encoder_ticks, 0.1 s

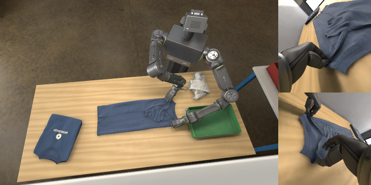R joints 97 -15 -129 113 58 -81 153, 346 67 51, 0 0 -100, 97 -26 0, 40, tips 13 13 105, 18 65 106, 3 66 105, -10 66 102, -23 68 92. L joints 62 51 -89 92 83 -32 -18, 528 171 19, 2 -3 -100, -59 81 -3, 0, tips 13 -35 103, 18 -43 106, 3 -43 105, -11 -38 103, -23 -40 92. Torso joints 743. Base. Camera 971 43 1320, -40 -18 -90, -42 91 1
3157,1876,575,3329,2712,1127,3793,40,13,13,105,18,65,106,3,66,105,-10,66,102,-23,68,92,2752,2624,1038,3089,2988,1681,1845,0,13,-35,103,18,-43,106,3,-43,105,-11,-38,103,-23,-40,92,743,0,0,2048

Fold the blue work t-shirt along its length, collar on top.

3140,1837,554,3277,2760,1111,3854,41,13,13,104,18,66,106,3,66,106,-10,66,102,-23,68,92,2750,2624,1038,3088,2989,1682,1844,0,18,-69,82,16,-20,93,4,-34,99,-11,-38,103,-24,-41,92,744,0,0,2048
